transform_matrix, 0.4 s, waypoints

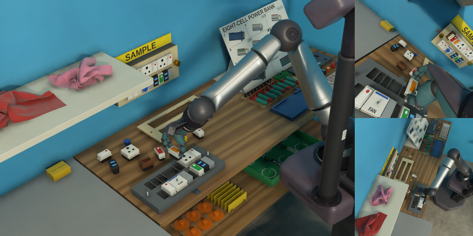R 357 436 109, 0 0 -100, 97 23 0, 40, tips 15 20 124, 24 75 125, 7 76 125, -10 42 56, -22 42 51. Base. Camera -795 1031 1148, 72 -38 -57, -50 -86 -5
matrix: -0.232 0.973 -0.001 0.357 0.973 0.232 -0.001 0.436 -0.001 -0.001 -1.000 0.109; gripper: 0.040; thumb: 0.015 0.020 0.124; index: 0.024 0.075 0.125; middle: 0.007 0.076 0.125; ring: -0.010 0.042 0.056; little: -0.022 0.042 0.051
base: 0.000 0.000 0.000

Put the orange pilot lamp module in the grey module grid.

matrix: -0.231 0.973 -0.001 0.357 0.973 0.231 -0.003 0.437 -0.002 -0.001 -1.000 0.108; gripper: 0.026; thumb: 0.016 0.034 0.121; index: 0.023 0.068 0.124; middle: 0.006 0.068 0.123; ring: -0.011 0.042 0.056; little: -0.021 0.041 0.051
base: -0.016 0.072 -0.005
